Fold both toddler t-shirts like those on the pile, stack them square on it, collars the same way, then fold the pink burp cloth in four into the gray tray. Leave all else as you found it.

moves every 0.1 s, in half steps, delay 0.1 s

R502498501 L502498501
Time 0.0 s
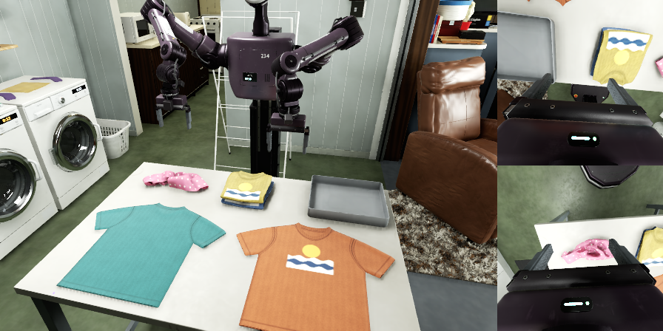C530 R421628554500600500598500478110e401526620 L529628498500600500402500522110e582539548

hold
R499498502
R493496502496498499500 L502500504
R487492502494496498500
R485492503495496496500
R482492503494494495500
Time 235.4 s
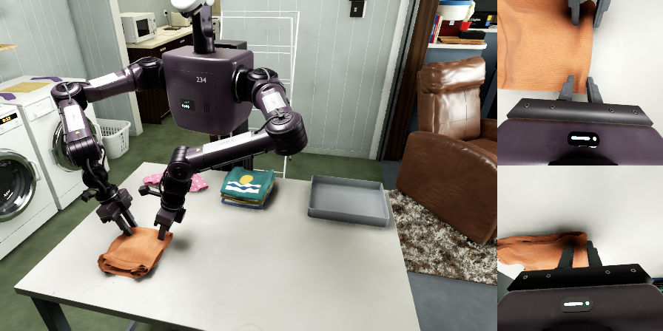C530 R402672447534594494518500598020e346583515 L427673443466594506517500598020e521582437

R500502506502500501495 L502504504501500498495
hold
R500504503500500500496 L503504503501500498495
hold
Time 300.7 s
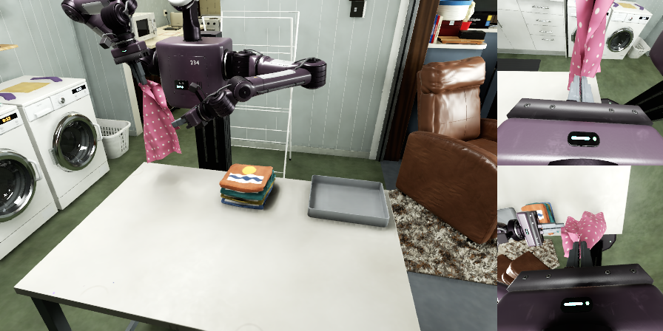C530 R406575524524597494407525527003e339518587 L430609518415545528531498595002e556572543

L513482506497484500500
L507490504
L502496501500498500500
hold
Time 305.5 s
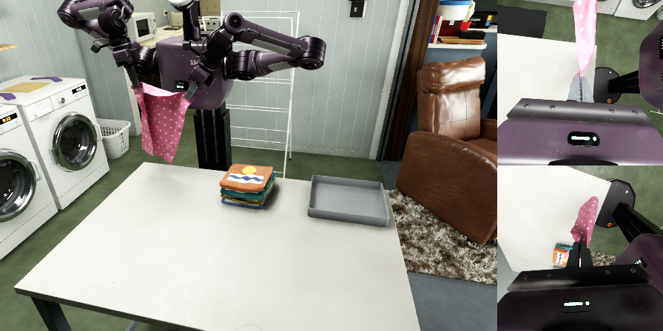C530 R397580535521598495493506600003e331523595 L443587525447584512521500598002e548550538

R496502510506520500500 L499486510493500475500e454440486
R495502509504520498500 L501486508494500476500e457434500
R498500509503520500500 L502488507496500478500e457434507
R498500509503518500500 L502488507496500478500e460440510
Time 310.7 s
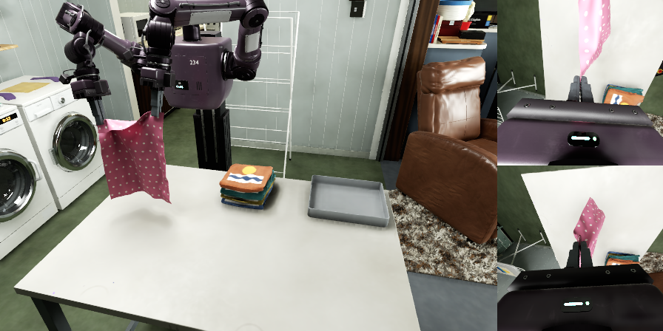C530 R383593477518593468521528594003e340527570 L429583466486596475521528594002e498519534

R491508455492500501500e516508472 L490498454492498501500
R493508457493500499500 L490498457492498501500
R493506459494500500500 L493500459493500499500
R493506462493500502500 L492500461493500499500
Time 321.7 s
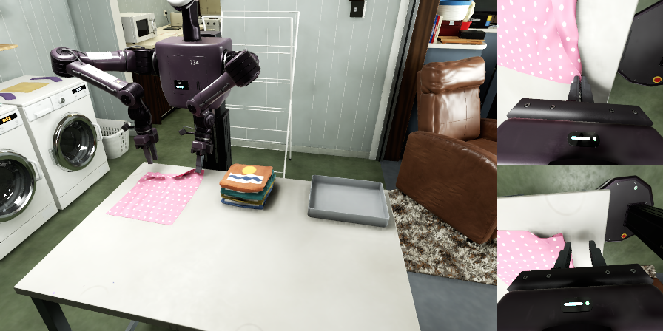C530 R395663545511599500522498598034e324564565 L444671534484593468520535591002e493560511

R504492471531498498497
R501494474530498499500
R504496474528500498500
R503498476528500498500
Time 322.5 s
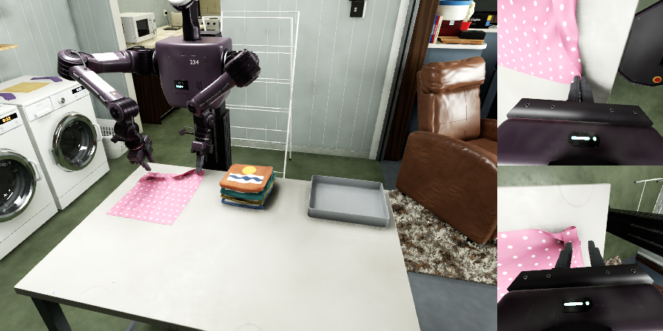C530 R396663533514589543519455587028e340564549 L444671534484593468520535591002e493560511

R501510474525498498500e572508454
R501512477525498498500e579508455
R501514480525498498500e583510456
R502514486525498498500e593516459
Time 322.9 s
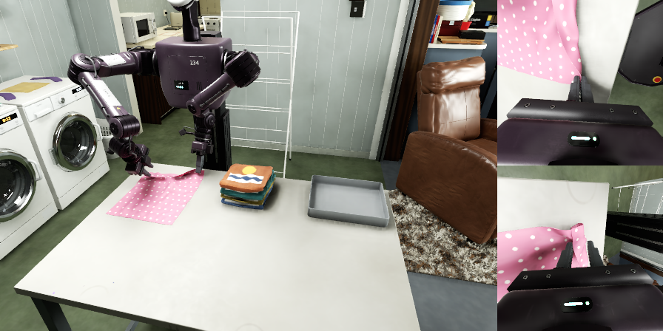C530 R396666527515576563516436575028e356566540 L444671534484593468520535591002e493560511

R501514490524498497500e594516465
R503514497
R500514503503500500500
R499512510
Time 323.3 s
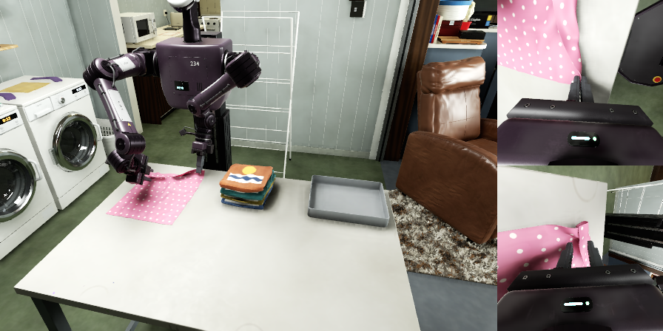C530 R396669525515571569515429569028e368569536 L444671534484593468520535591002e493560511

R501510511
R502506510
R504502511
R502500513
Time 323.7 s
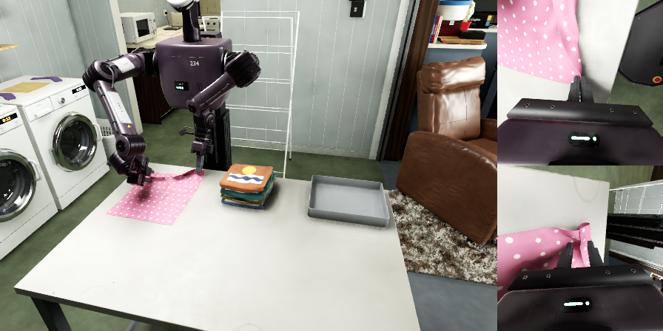C530 R397671527515571569515429569028e366571536 L444671534484593468520535591002e493560511

R503498515
R504498517
R503500518
R503498518
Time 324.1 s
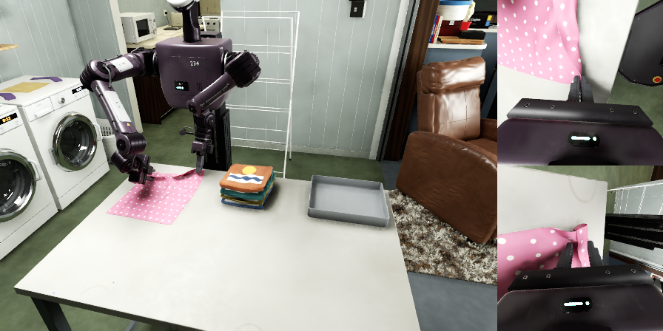C530 R397671530515571569515429569028e363570537 L444671534484593468520535591002e493560511

R503498518
hold
R502500507
hold
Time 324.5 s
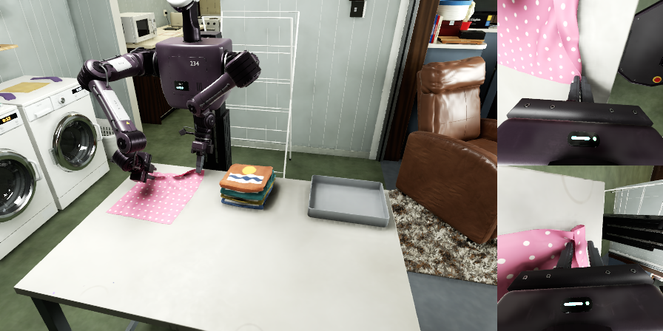C530 R398671532515571569515429569028e361570537 L444671534484593468520535591002e493560511

hold
R503498503500500500497
R507498504
R509500508500500500495
R506502511
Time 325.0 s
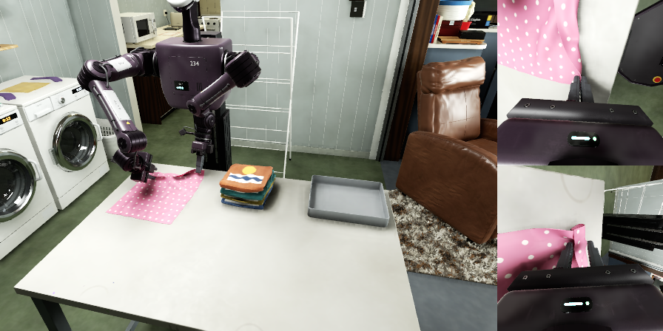C530 R399671533515571569515429569028e361571537 L444671534484593468520535591002e493560511

R504502511501500498495
R502502510
R502502507500500500495
R502502504
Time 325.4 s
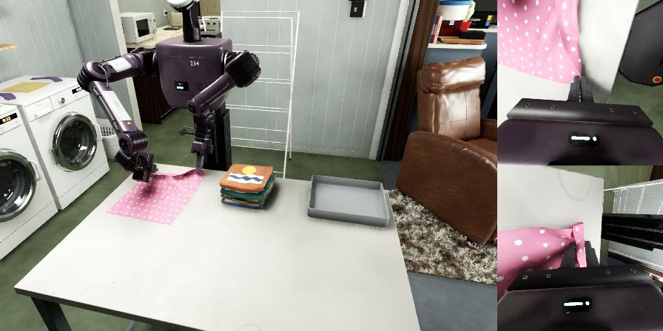C530 R399671534516570569515429569013e360571538 L444671534484593468520535591002e493560511

R500502503500500500496
R500500503
R500498503500500500497
hold
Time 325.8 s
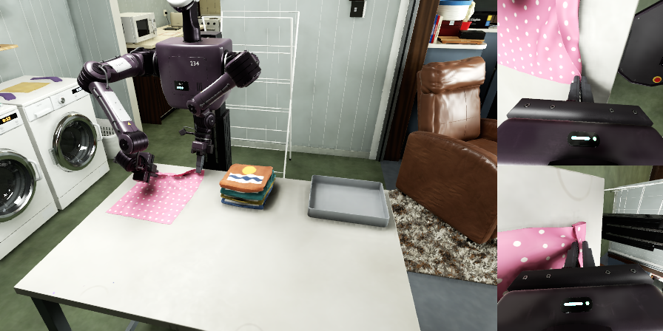C530 R399672534516570570515429569002e360572538 L444671534484593468520535591002e493560511

R500498503499500502497
hold
hold
R500500503500502500505
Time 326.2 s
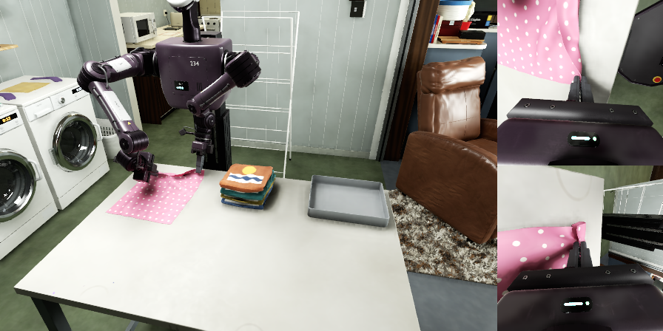C530 R399672534515571569515429569002e360571538 L444671534484593468520535591002e493560511

R500496506494500500500 L500498503504500498500
R499490513485500503500 L500496503508500497500
R498484514476500506500 L500494503510498498500
R500484516474500506500 L500494503511498496500
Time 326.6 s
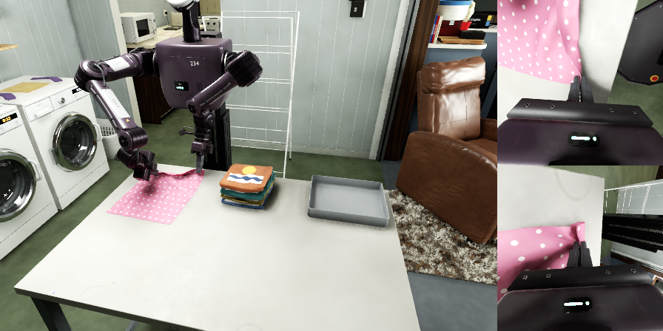C530 R399671536514576564517435574002e352569541 L444670534485595472521531593002e496559511

R500486516474500506500 L502494504511500496500
R500488516475500505500 L503494503511500496500
R501488514475500505500 L502494501511500496500
R503492515475500505500 L500494503511500496500
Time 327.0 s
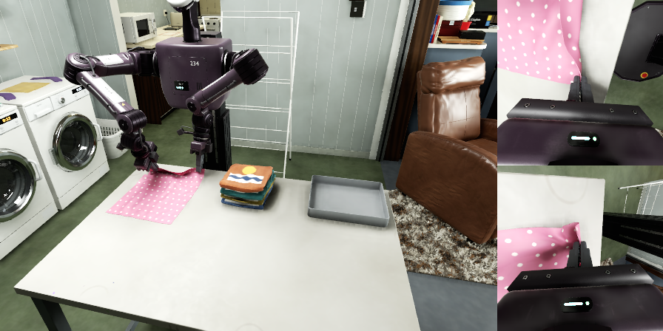C530 R399668539511588547519452585002e342564547 L444669535488597480521522595002e501557512

R503494515475502505500e476484519 L502494504511500496500e511492502
R500496516478502504500 L502496504510502498500
R501496514479502503500 L502496501508502497500
R501498514480504501500 L503496503508502497500
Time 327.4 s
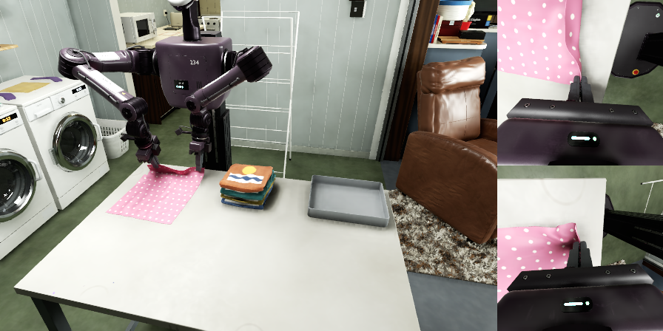C530 R399667542508595530521469593002e337562551 L445668535490599488522514597002e503556512

R501498514480504501500 L500494503508504497500
R500498516480504501500 L500494503508502497500
R500498516479504503500 L502494501508502497500
R501498514479502503500 L502494501508502497500
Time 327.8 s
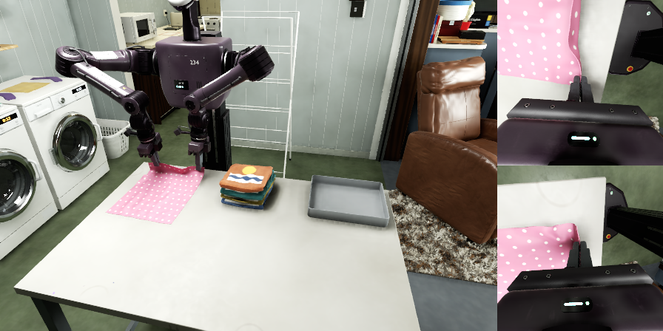C530 R399666545508599515525483596002e333561555 L445667535493600494524507597002e504555513

R503498515482502503500 L502494501508502497500
R501498514482504503500 L503494503510504498500
R501500511485502503500
R502500507492500501500
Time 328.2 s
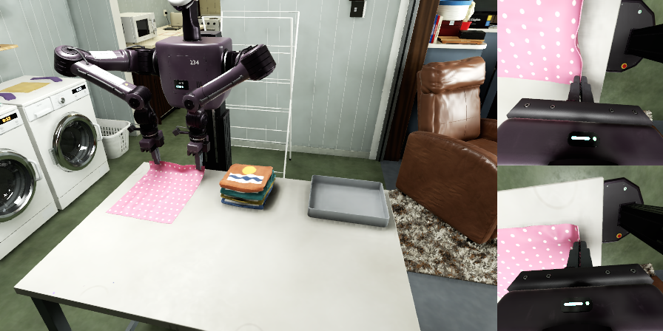C530 R399666547506600501527498596002e332561557 L445666535495600501527500596002e506555513

hold
hold
hold
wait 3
R498492499 L500492500
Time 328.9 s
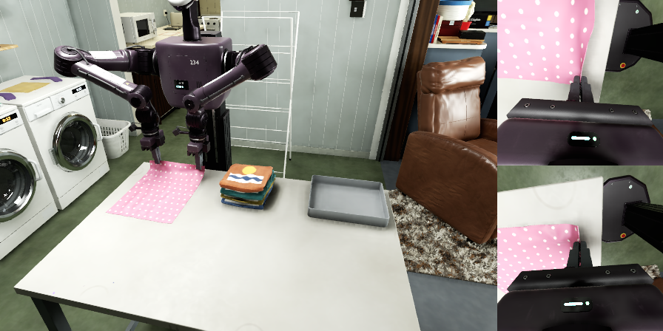C530 R399666548506600499527500596002e331561557 L445666535495600501527500596002e506555513

R498486496e499484504 L498486496501500498500
R498482493 L498482493
R498478493 L499478492
R498476490 L499474489
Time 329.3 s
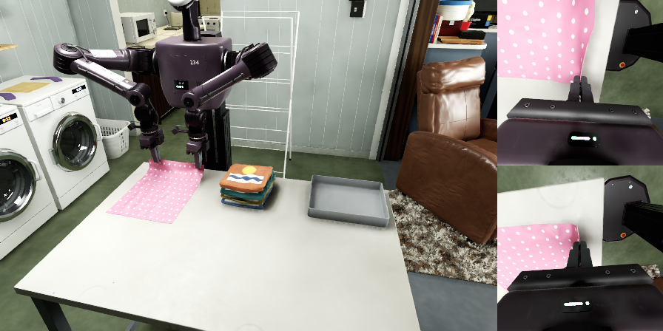C530 R399663546506600499527500596002e331558558 L445663534495600502527499596002e507553514

R496474486 L496474486
R496470480 L496472483e509480508
R494470479502500501500 L494470479e508478509
R494468476 L493468478502500501500e508480509
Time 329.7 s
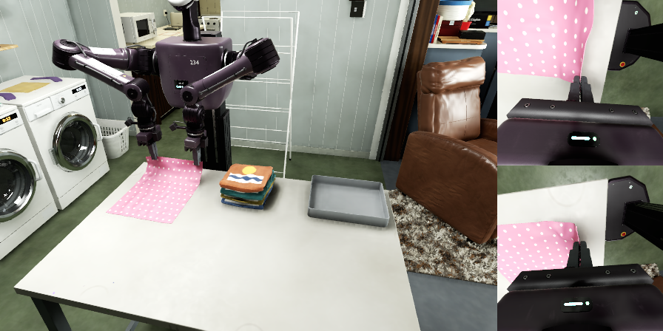C530 R398657543506600499527500596002e330555560 L444657530495600502527499596002e509549516

R494468474 L493468475
R491468471 L492468469
R490470465501500498500 L492470467
R489470461 L490470462501500498500
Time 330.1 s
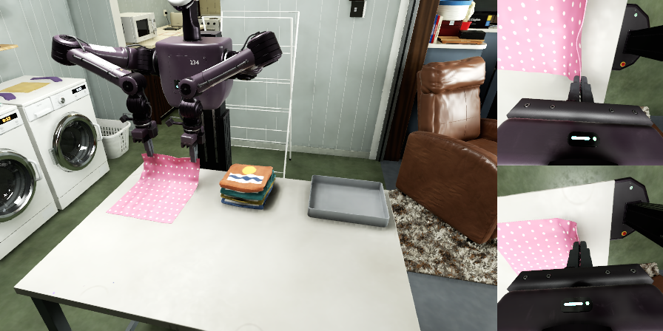C530 R396651536506600499527499596002e330551562 L442651523495600503527499596002e511545517

R489472458 L489472458
R487476454 L488476455
R487480451e514486493 L487480454
R486484449 L487484451502500501500
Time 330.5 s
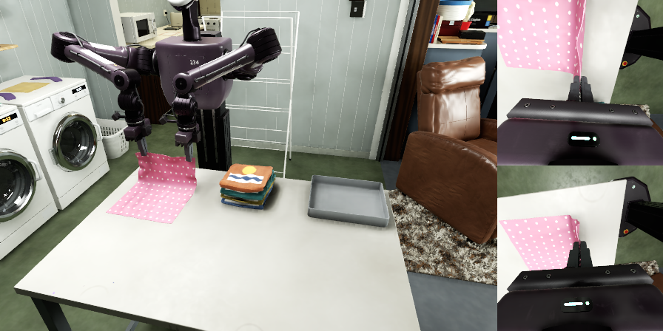C530 R393645526506600500527498596002e331549563 L439645514495600504527498596002e509543518

R486486449500500500500 L486486449
R485492447 L486492446e474496496
R485498444 L486498446e470498495
R485504444500500500500 L485502444e468506494
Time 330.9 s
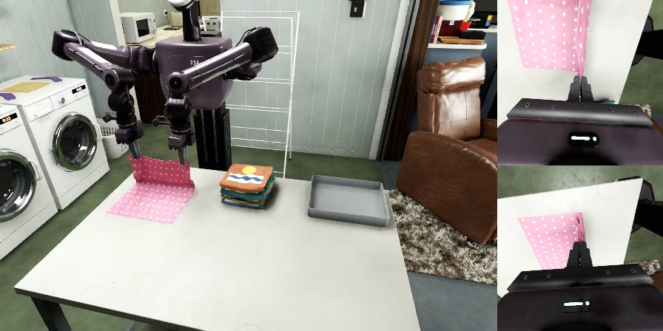C530 R389643512507600501527497596002e334548559 L435643500495600505527497596002e505543517

R485508444 L485508447500498500500e465512491
R483512446500500500500 L485512447
R485516447 L488518447500500500500
R486522449500500500500 L488522450
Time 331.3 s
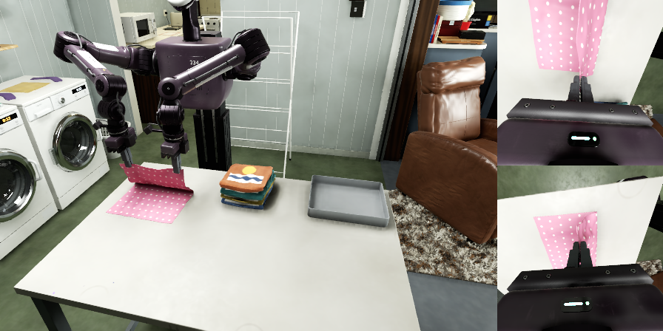C530 R386645501507600502526497596002e338550554 L432645489495600505526496596002e498545515

R487526451 L488526453500500500500
R488528455 L488528455
R489530458500500500500 L487530460502500501500
R490532462 L490532462
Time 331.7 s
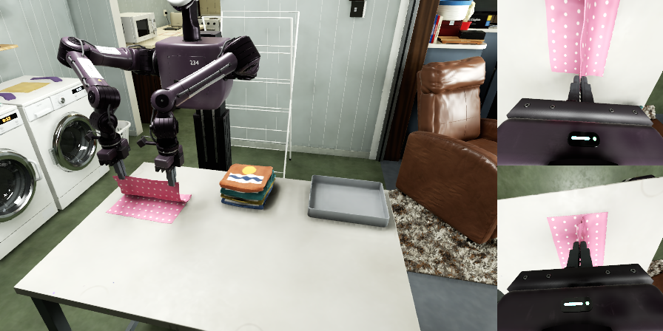C530 R383652490507600502526496596002e344554548 L429651478495600506526496596002e490551513

R490534465e531524474 L492534467
R491534471e532522475 L492534469e464544493
R492534472 L494534474e466546494
R494532476500500500500 L496534478500500500500e469544497
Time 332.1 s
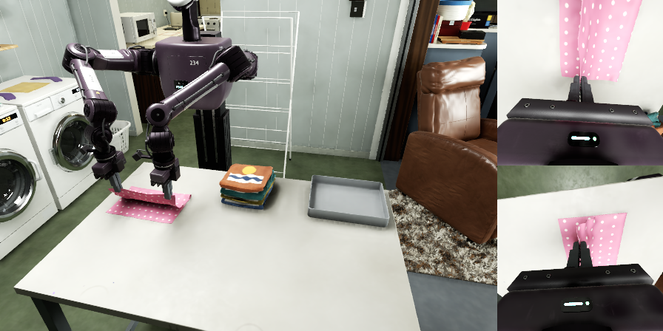C530 R381660481507600503526496596002e350559544 L427660470495600507526495596002e483559512

R494532479 L496532480e470546498
R494530482 L496530483e472544499
R496526486e517540486 L498528487
R498524490 L498524490
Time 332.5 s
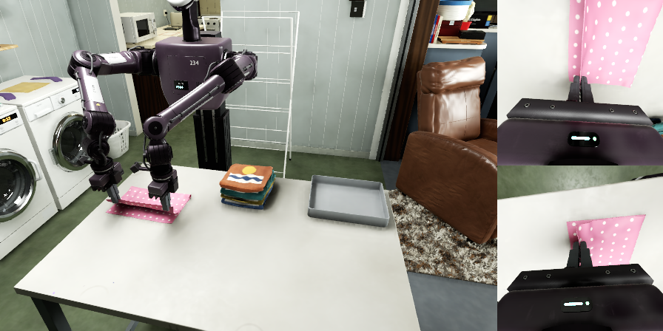C530 R379667477507600503526495596002e353566541 L426667466495600507526495596002e479567511

R497522495 L498520493500500500500
R500518494500500500500 L500518494
R501514496 L501514496e480532504
hold
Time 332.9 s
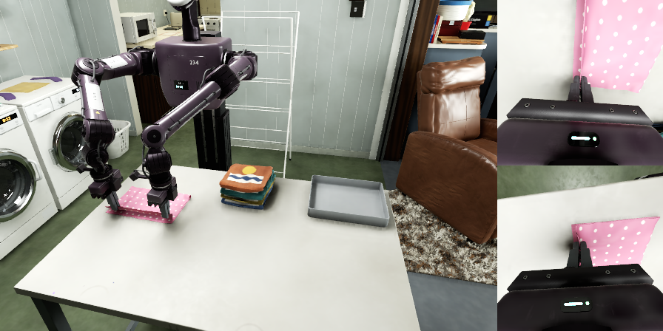C530 R379672475507600503526495596002e356570539 L425671463495600507526495596002e475572512

R500500503 L503502503
hold
hold
hold
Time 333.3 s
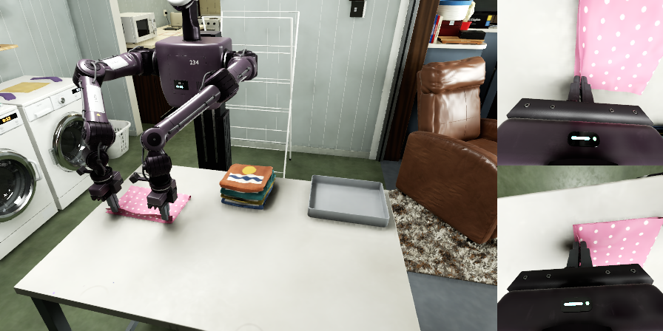C530 R379672475507600503526495596002e356570539 L425672463495600507526495596002e475573512

hold
hold
L505496504
hold
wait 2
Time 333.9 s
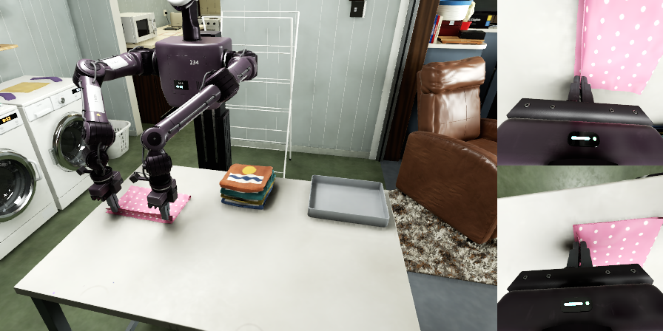C530 R379672475507600503526495596002e356570539 L426672463495600507526495596002e476572512

L504490514
L506480521
L507478522
L507482519
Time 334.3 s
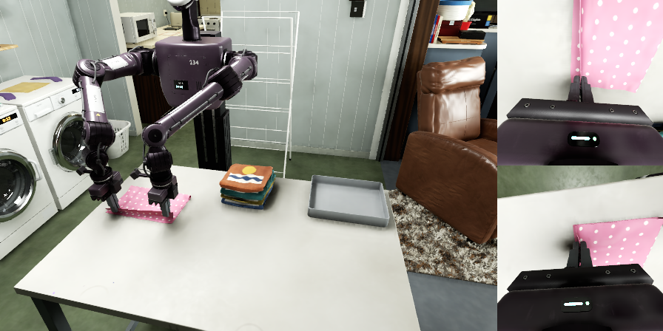C530 R379672475507600503526495596002e356570539 L426668467495600506526495596002e480569511

L505488515
L502494510
L502500507
L503502503
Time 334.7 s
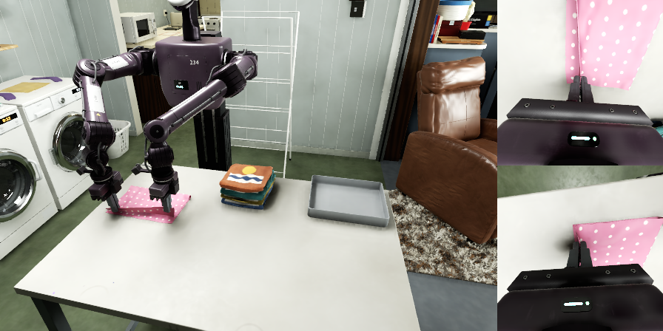C530 R379672475507600503526495596002e356570539 L427668468495600507526495596002e482568511

L502506501
L502512501
L501518498
L500520497
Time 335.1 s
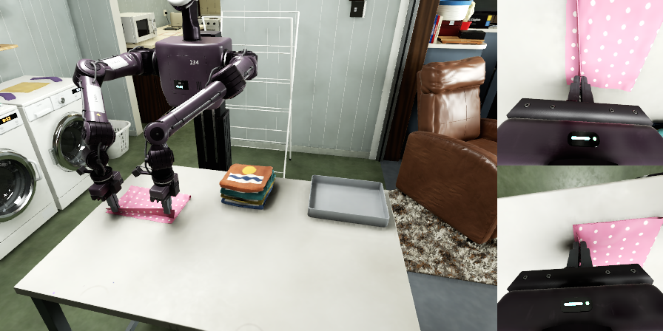C530 R379672475507600503526495596002e356570539 L427671467495600507526495596002e481570511

L500512497
hold
hold
hold
L501498496
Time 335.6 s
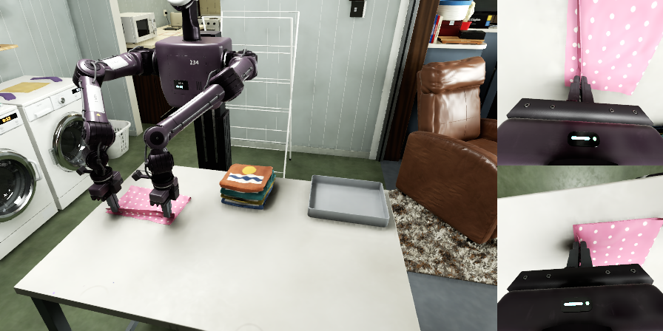C530 R379672475507600503526495596002e356570539 L426672467495600507526495596002e480571511

L499496489
L498496490
R500498503500500500512 L498498490500500500512
R498498499497500500500 L499498492496500502500
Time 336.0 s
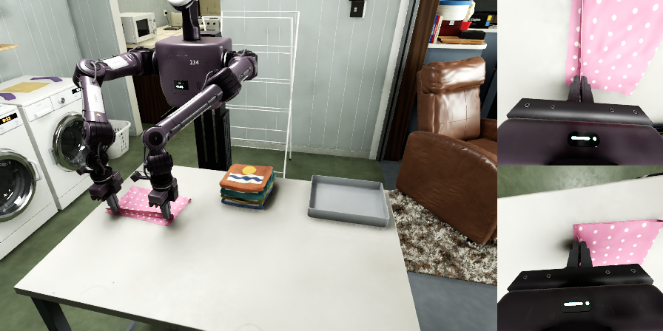C530 R379672475507600503526495596002e356570539 L426672464495600507526495596002e476573512

R498498493492500501522 L499498492490500502522
R499496492487500502500 L499496492490500502500
R501494490487500502506 L499494492490500502509
R498494490490500502500 L499492489489500504500
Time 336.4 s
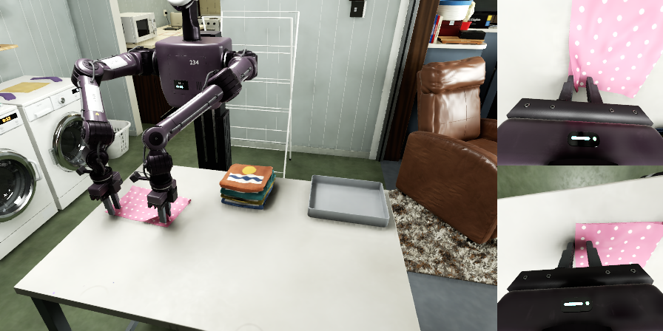C530 R378672473506600497526501596026e353569541 L425672461494600501527500596027e479572511

R496492489490500502500 L499492489489500504500
R498488487490500502500 L499488489490498502500
R498482487489500504500 L498482490490500502500
R498476490489500504500 L498476490489500504500
